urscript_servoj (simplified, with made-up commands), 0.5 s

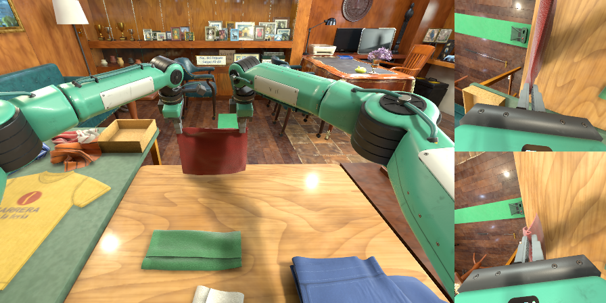R joints 105 6 -101 47 -84 82 128, 815 -53 1003, 27 -1 -96, -96 -4 -27, 8. L joints 105 21 -97 60 92 -82 -50, 805 168 1005, 28 1 -96, -96 -4 -28, 6. Torso joints 513. Base. Head 0 32. Camera 147 1 1326, 85 0 -53, 0 -100 0
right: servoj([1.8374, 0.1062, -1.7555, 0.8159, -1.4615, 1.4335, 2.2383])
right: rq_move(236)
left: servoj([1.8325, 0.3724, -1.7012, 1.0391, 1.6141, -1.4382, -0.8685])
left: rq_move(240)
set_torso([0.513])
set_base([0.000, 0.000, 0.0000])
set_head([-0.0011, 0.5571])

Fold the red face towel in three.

right: servoj([1.7848, 0.0986, -1.7546, 0.7925, -1.4399, 1.4485, 2.2204])
right: rq_move(241)
left: servoj([1.7867, 0.3617, -1.6942, 1.0099, 1.6347, -1.4680, -0.8892])
left: rq_move(245)
set_base([0.000, 0.000, 0.0002])
